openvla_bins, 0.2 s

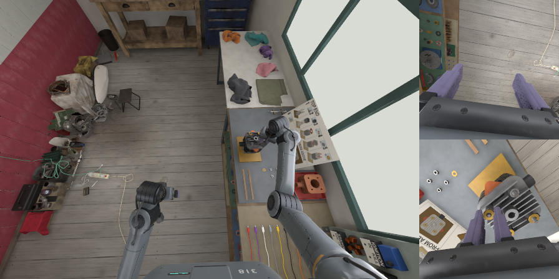R 321 15 842, 0 40 92, -88 -43 19, 20. L -203 266 669, 0 40 92, -100 2 -1, 94. Base. Head -2 66. Camera 1008, 0 -40 -92

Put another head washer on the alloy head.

128 128 129 128 128 128 47 128 128 128 128 128 128 255 128 128 128 128 128
